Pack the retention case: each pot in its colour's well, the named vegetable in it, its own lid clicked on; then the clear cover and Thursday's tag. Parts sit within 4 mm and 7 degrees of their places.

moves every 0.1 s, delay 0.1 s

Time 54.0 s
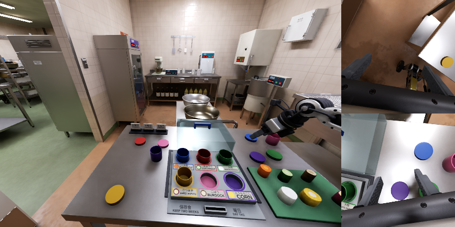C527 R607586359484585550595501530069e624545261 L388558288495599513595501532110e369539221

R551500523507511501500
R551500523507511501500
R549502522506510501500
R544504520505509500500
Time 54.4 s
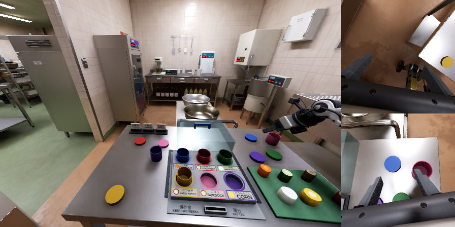C527 R627586368490580559599500516069e623546263 L388558288495599513595501532110e369539221

R531505514504507500500
R517506509503504500500
R507504504
hold
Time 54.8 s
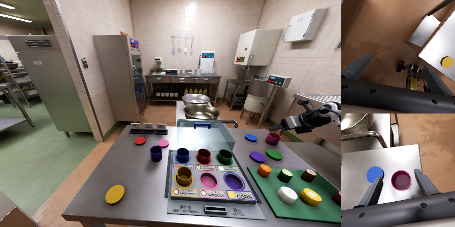C527 R639588373495577564600500508069e619548270 L388558288495599513595501532110e369539221

hold
hold
hold
R500507501500501500500
R499515501
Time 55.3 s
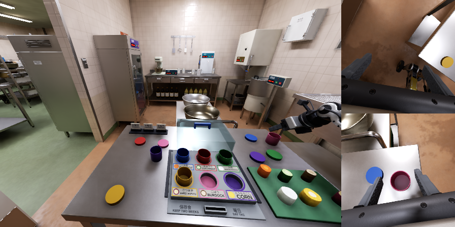C527 R639589373495577564600500508069e619548270 L388558288495599513595501532110e369539221

R499523501
R500525501
R500520500
R500512500
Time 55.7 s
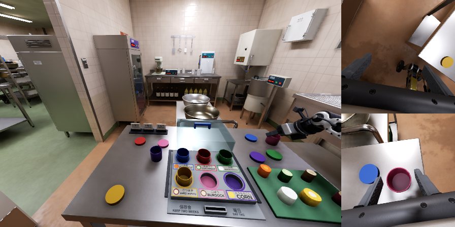C527 R639599374495577564600500507069e618552271 L388558288495599513595501532110e369539221

R500506500
hold
R500501500
R500501500500500500479
